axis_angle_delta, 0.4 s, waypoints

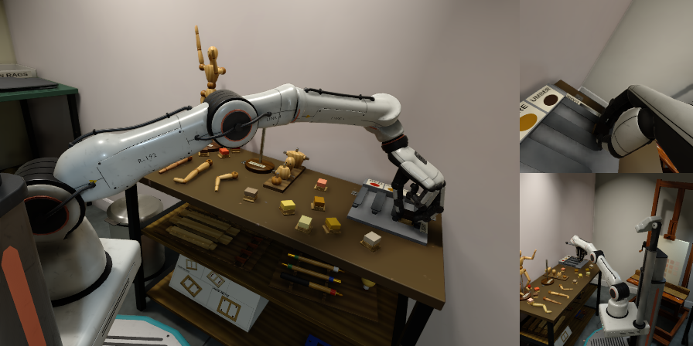R 284 -819 45, -2 -4 -100, -54 -84 4, 22, tips 21 45 177, 34 87 178, 9 89 178, -15 61 80, -31 59 72. Base. Camera -404 -333 450, 90 -7 -43, -3 -99 11

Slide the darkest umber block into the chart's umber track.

position: 0.3 -0.2 -0.2; rotation: 0.22 -0.30 0.93 0.2; gripper: 0.7; thumb: 0.2 1.2 -0.3; index: -0.1 -0.6 -0.2; middle: -0.1 -0.5 -0.2; ring: 0.0 0.0 0.0; little: 0.1 0.0 0.0
base: 0.0 0.0 0.0
